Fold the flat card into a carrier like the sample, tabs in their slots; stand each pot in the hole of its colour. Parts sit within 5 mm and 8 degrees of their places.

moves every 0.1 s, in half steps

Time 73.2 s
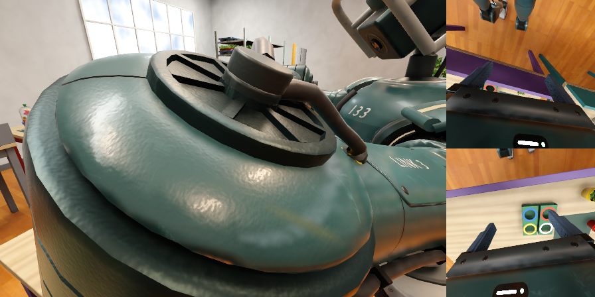C521 R510570406501600500462500407110e556526465 L526565336500600500463501407110e499513265

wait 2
B499499501
B498497503
B496495504
B495493505
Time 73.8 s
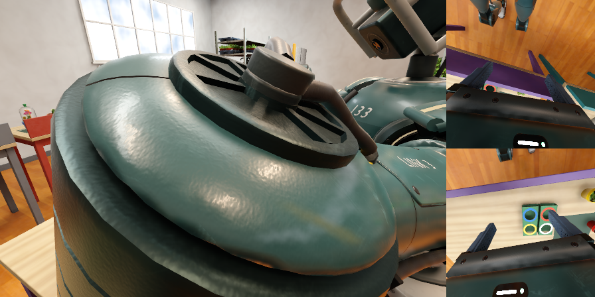C521 R510570406501600500463500407110e556526465 L527565336500600500464501407110e501513265

B494492506
B493491508
B492490509
B491488510
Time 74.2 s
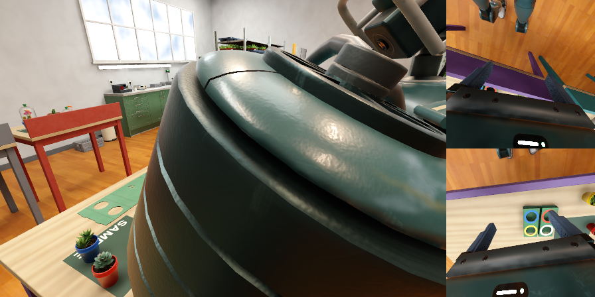C521 R513570407501600500465500406110e558526466 L531565337500600500466501406110e507513266

B490486511
B489485513
B488484514
B486482515
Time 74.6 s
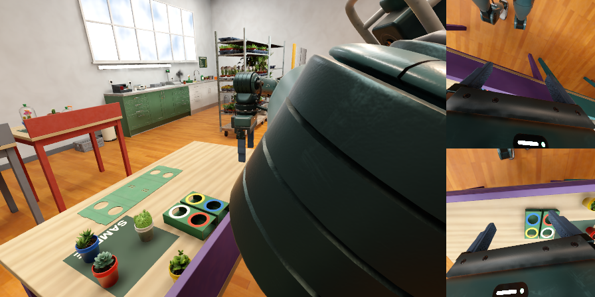C521 R518570408501600500469500405110e560526469 L538565339500600500469501405110e516513266

B485480516
B485479517
B484478518
B483477519
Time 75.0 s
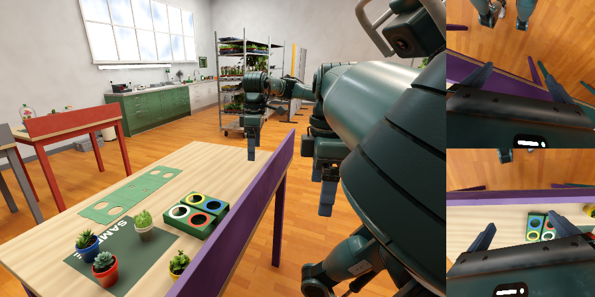C521 R524570410501600500473500404110e564526473 L548565342500600501474501403110e530513268

B482476520
B481474521
B480473523
B479472524
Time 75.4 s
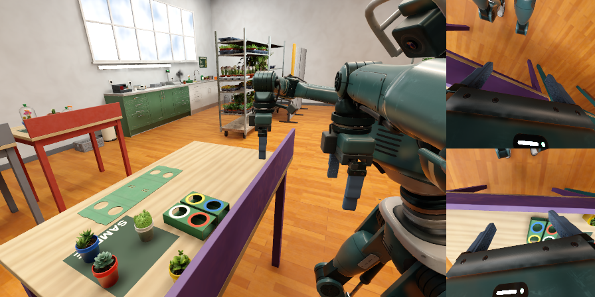C521 R532570412501600500480500402110e567526478 L560565346500600501480501402110e547513271

B478470524
B477469525
B477468526
B476467527
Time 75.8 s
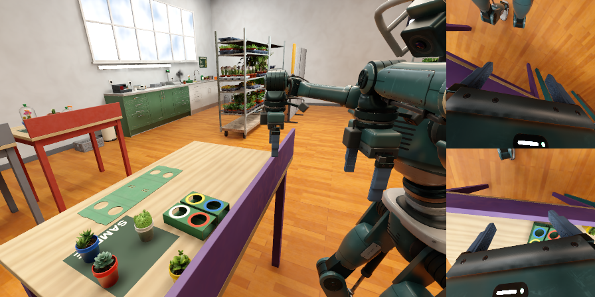C521 R540570415501600500486500401110e572526484 L573565351500600501487501401110e566513277

B476466528
B475466529
B474465529
B473463530
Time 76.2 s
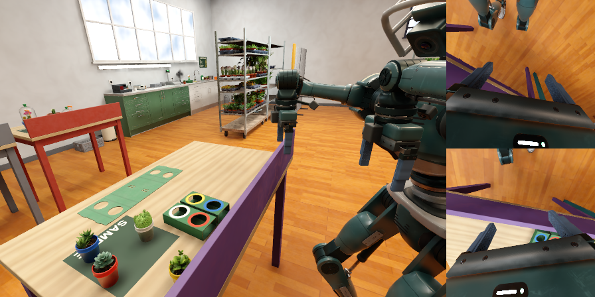C521 R551570421501600500496500400110e576526491 L590565359500600501496501400110e588513284

B473462530
B473462531
B472461532
B472461533
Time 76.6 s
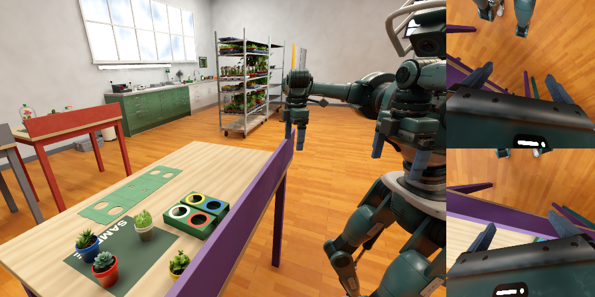C521 R562570427501600501505500400110e579526500 L606565370500600501505501400110e611513295

B471460533
B471459533
B470459533
B470459534
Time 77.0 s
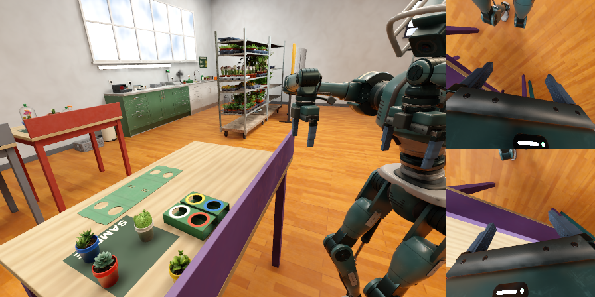C521 R572570435501600501515500401110e582526509 L621565383500600501515501401110e634513308

B470459534
B470458535
B470457535
B469457535
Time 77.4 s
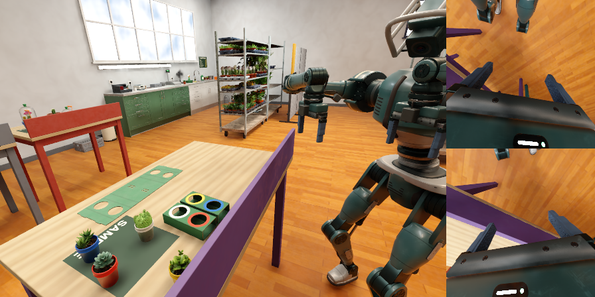C521 R582570444501600501525500403110e585526519 L636565397500600501525501403110e657513324

B469457535
B469457535
B469457535
B469457535
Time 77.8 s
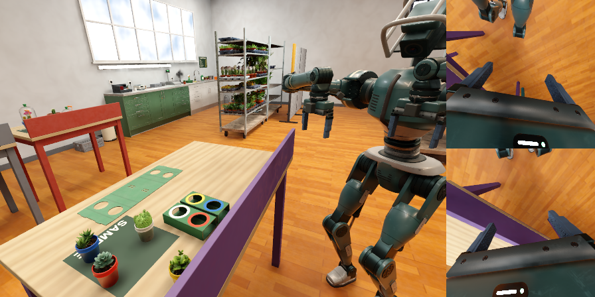C521 R591570455501600501535500406110e586526529 L650565413500600501536501407110e678513343

B470457535
B470457536
B470458535
B469458535
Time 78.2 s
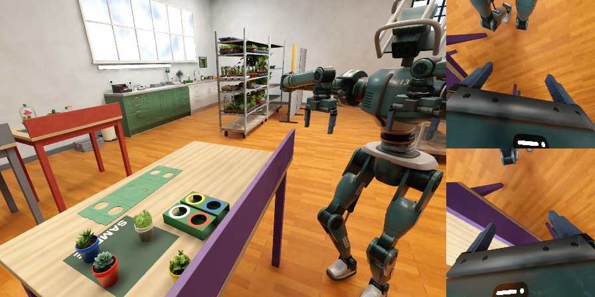C521 R599570466501600501545500411110e586526539 L662565431500600501545501411110e697513364

B470458534
B470458534
B470459534
B470459534
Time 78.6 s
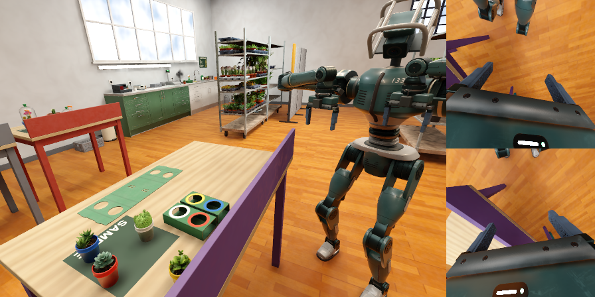C521 R605570478500600501554500416110e585526549 L672565449500600501554501416110e713513386

B471460533
B472460532
B472461532
B472462531
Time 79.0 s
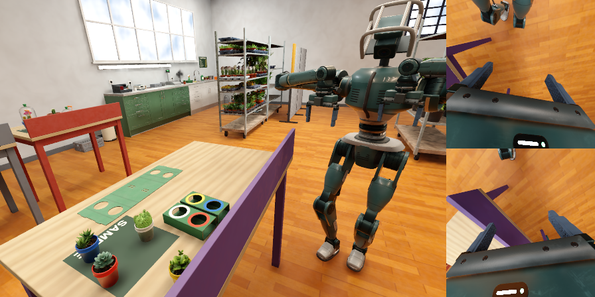C521 R610570489500600501562500421110e583526558 L679565468500600501562501422110e727513409

B472462531
B473463530
B474464530
B475465529
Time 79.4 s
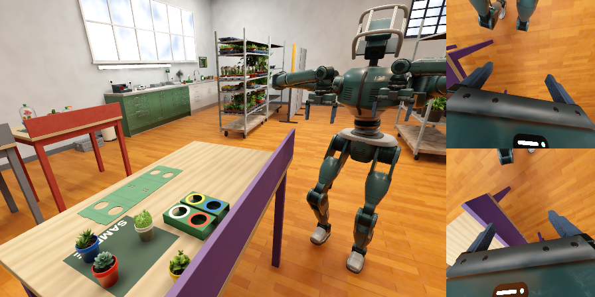C521 R614570501500600501569500427110e580526567 L685565486500600501569501428110e737513432

B476466528
B476466528
B476468527
B477469525
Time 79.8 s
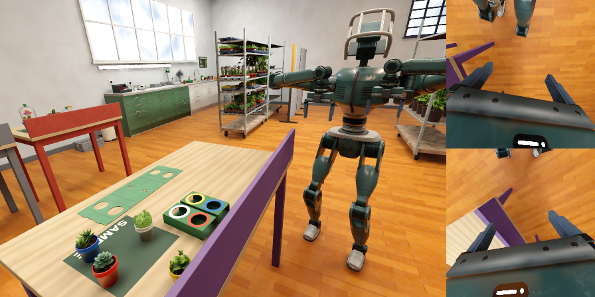C521 R616570511500600501574500433110e577526574 L688565502500600500575501434110e745513453

B478470524
B479471524
B480472523
B481474522
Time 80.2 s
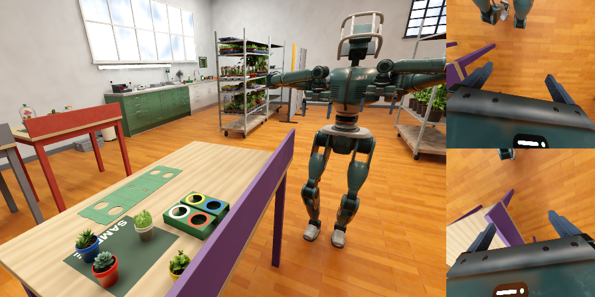C521 R617570521500600501579500439110e574526581 L690565517500600500579501439110e750513471

B481475521
B482476520
B483477519
B484479518
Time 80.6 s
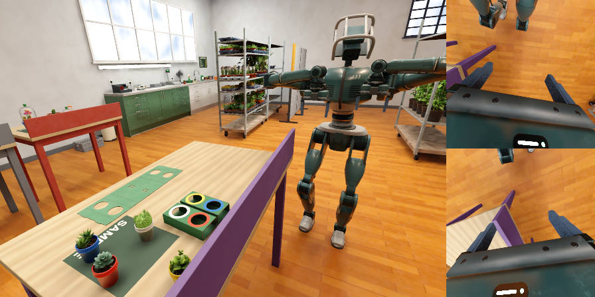C521 R618570528500600501582500443110e571526586 L690565529500600500583501444110e754513487

B485480516
B486482515
B487483514
B488484513
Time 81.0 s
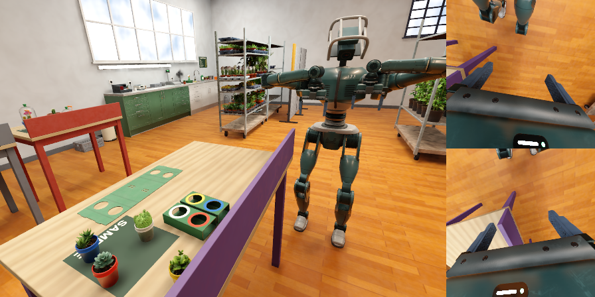C521 R618570534500600501585500447110e569526590 L691565538500600500585501448110e756513500

B489485512
B491487511
B492489510
B493490508
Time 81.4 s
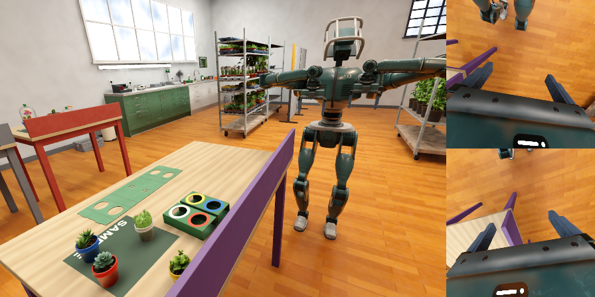C521 R618570539500600501587500450110e567526592 L690565545500600500587501451110e757513508

B493492507
B494493506
B496495504
B498496503
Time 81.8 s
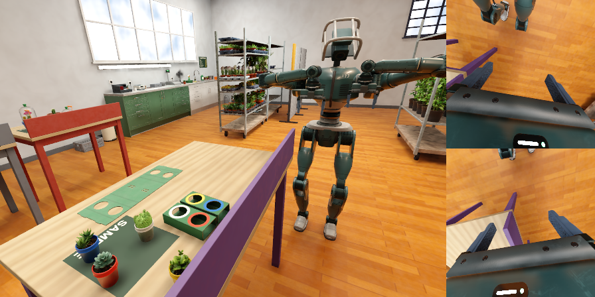C521 R618570541500600501588500452110e566526594 L690565549500600500588501452110e757513513

B499498502
hold
B499499500
B499498501
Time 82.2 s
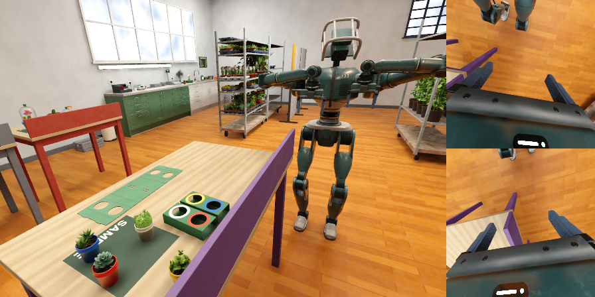C521 R618570541500600501588500452110e566526594 L690565549500600500588501453110e757513514

B499496501
B499495502
B499494502
B499493502
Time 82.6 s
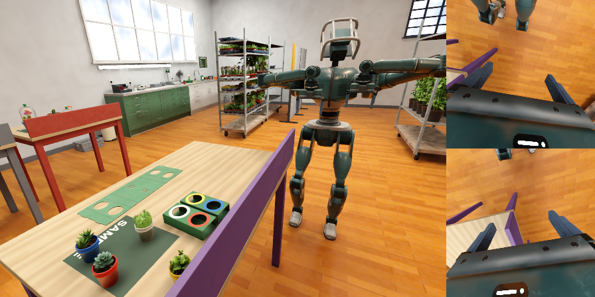C521 R617570542500600501588500453110e564526595 L689565550500600500588501453110e756513516

B499491503
B498489504
B498488504
B497487504
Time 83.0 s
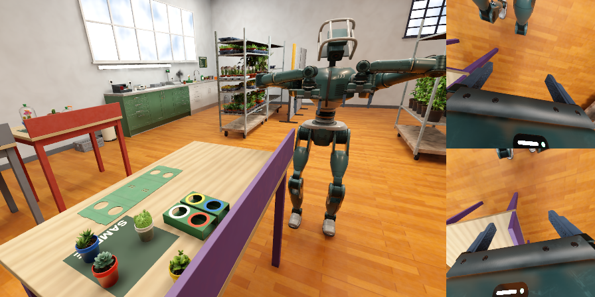C521 R614570544500600501588500453110e561526596 L686565553500600500589501454110e754513519

B497486505
B497485505
B497484505
B497482506
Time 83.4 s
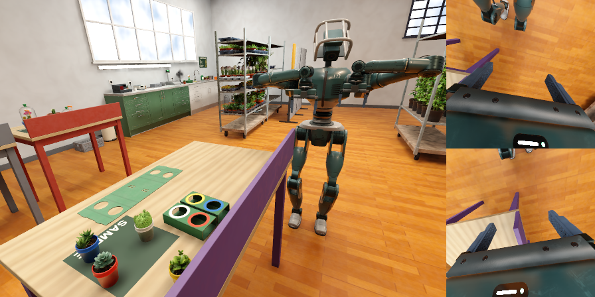C521 R610570548500600501589500455110e557526599 L682565557500600500589501455110e750513525

B497481507
B497480507
B496478507
B496477507
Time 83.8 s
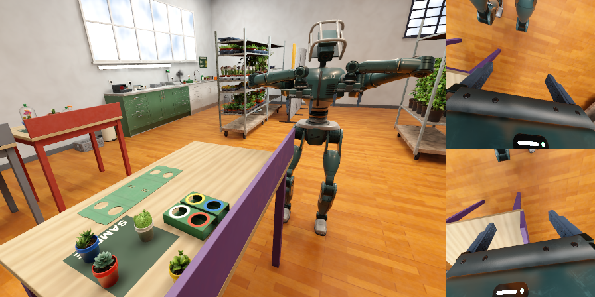C521 R606570551500600501590500456110e550526601 L677565562500600500590501457110e745513531

B496476508
B496475509
B495474509
B495473509
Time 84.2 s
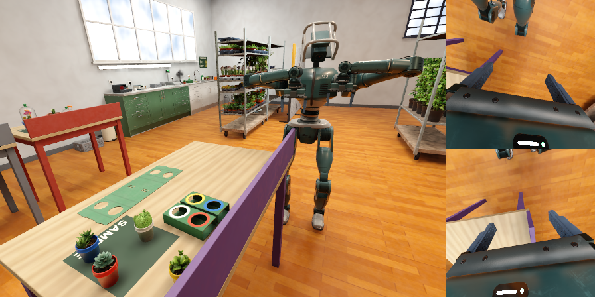C521 R598570556500600501591500459110e542526605 L670565569500600500591501459110e739513540

B495472509
B495471510
B495470510
B494468511
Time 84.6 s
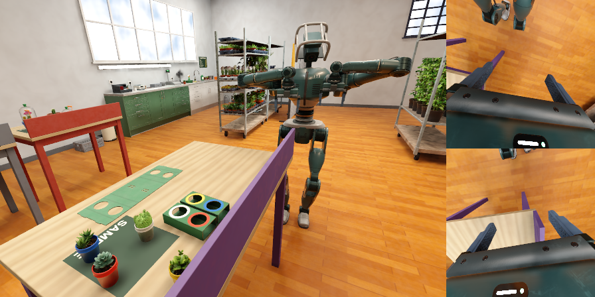C521 R591570561500600501592500461110e533526608 L661565576500600500593501462110e731513549

B494468511
B494467511
B494467511
B494466511
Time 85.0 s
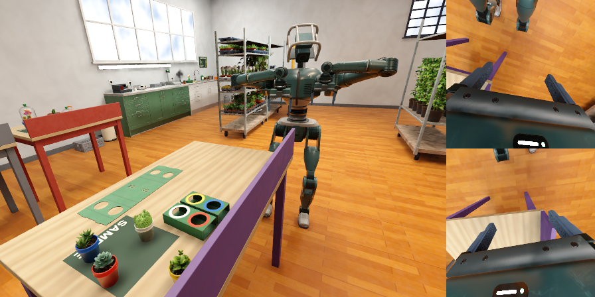C521 R581570567500600501594500465110e522526612 L651565585500600500594501465110e723513560

B494465512
B494463512
B494463513
B494463513
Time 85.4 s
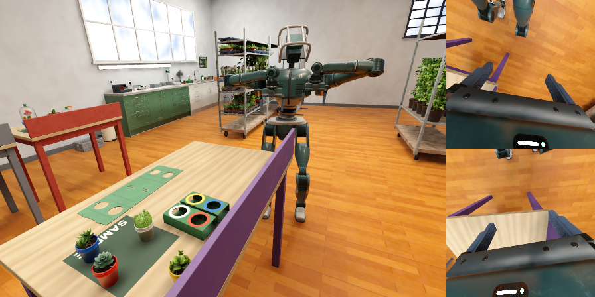C521 R571570573500600501595500468110e510526616 L640565593500600500595501469110e712513571

B494462513
B493461513
B493461513
B493460513
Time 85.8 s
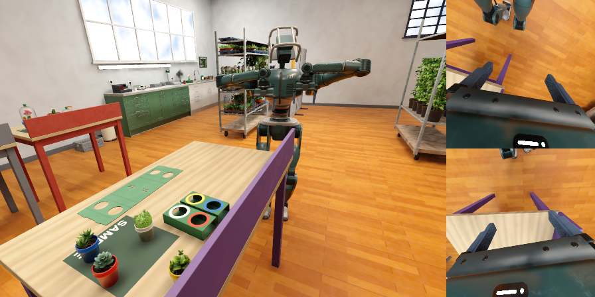C521 R560570579500600501596500472110e497526620 L628565602500600500596501472110e701513582

B493460513
B493460513
B493459514
B493459514
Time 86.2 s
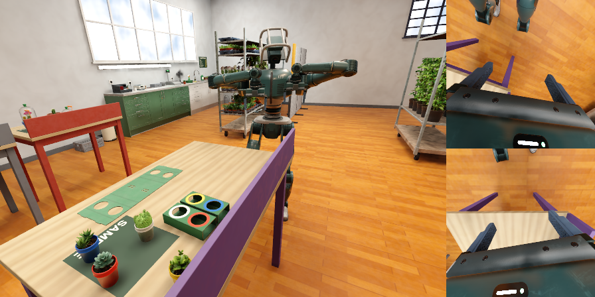C521 R548570585500600501597500476110e484526623 L615565610499600500597501476110e689513593

B493458514
B493458514
B493458514
B493459514
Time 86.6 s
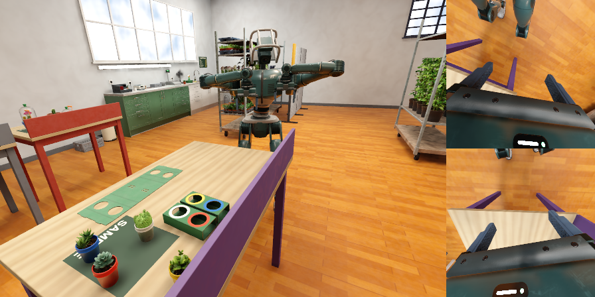C521 R535570590500600501598500480110e469526626 L601565619500600500598501480110e676513605

B493458514
B493457515
B492457514
B492458514
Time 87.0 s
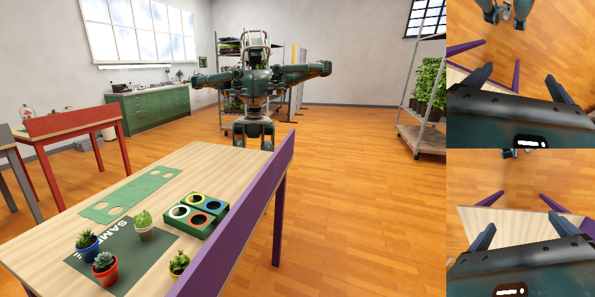C521 R522570595500600501599500484110e455526628 L587565626500600500599501485110e662513616

B493459514
B493458514
B493458514
B493459514
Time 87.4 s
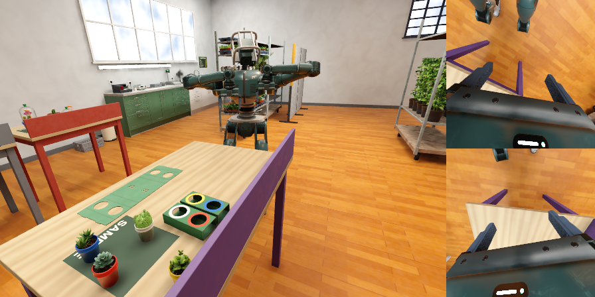C521 R509570600500600501599500488110e440526629 L573565633499600500599501489110e648513626

B493459514
B493459514
B493459514
B493460513
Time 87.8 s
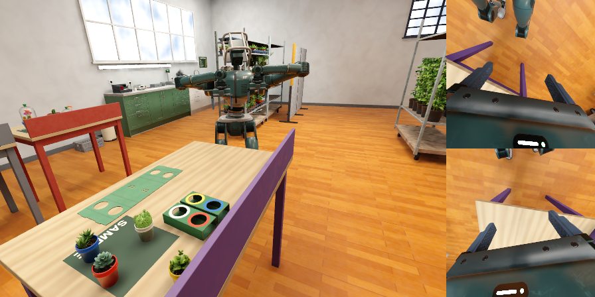C521 R496570603500600501600500492110e426526630 L558565640499600500600501493110e634513636

B493460513
B493460513
B493460514
B494462513
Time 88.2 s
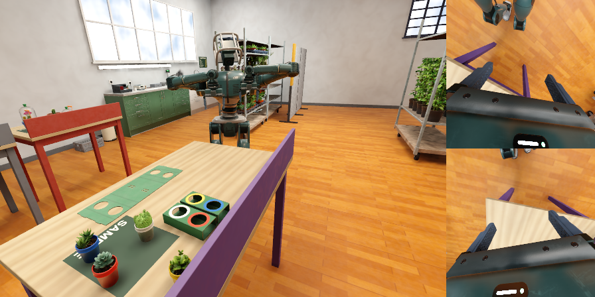C521 R483570607500600501600500496110e412526630 L544565645500600500600501497110e619513644

B494462513
B494463512
B493463512
B494464512
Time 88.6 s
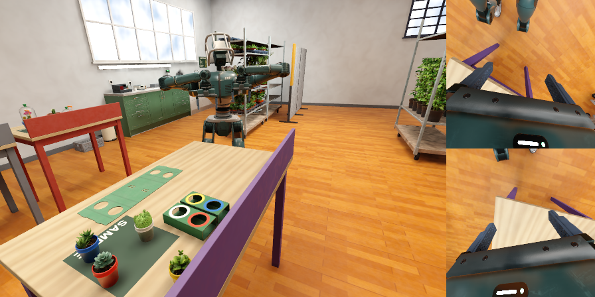C521 R472570609500600501600500499110e399526630 L532565649499600500600501500110e606513652

B494465512
B494466512
B494467511
B494468511
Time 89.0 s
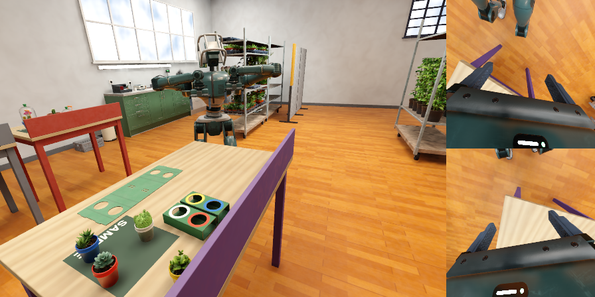C521 R461570611500600501600500503110e388526630 L519565653499600500600501504110e593513658

B494468511
B495469511
B495470510
B495471509
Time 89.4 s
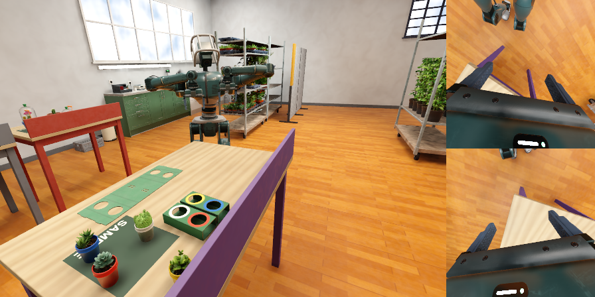C521 R451570612500600501600500506110e377526629 L507565657499600500600501507110e581513664

B495472509
B495473509
B496474509
B496476508
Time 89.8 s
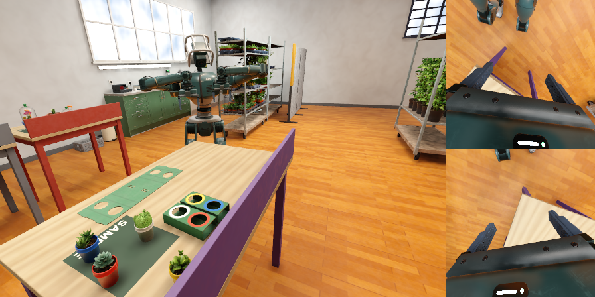C521 R440570613500600501600500509110e367526627 L496565660499600500600501510110e571513668

B496477508
B496478508
B496478507
B496479507
